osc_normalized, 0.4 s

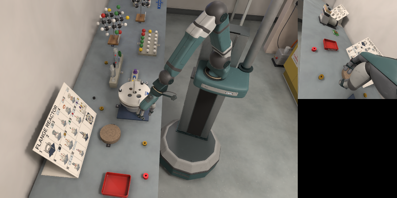R 455 -291 212, 1 0 -100, 78 -62 1, 28, tips 15 25 124, 21 68 125, 4 68 125. Base. Camera 1173 -94 1173, -65 -17 -74, -31 95 5

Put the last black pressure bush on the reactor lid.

[-0.201, -0.552, -0.055, -0.002, -0.001, -0.254, 0.41, 0.000, 0.000, 0.000, 0.000, 0.000, 0.000, 0.000, 0.000, 0.000, 0.000, 0.000, 0.000]
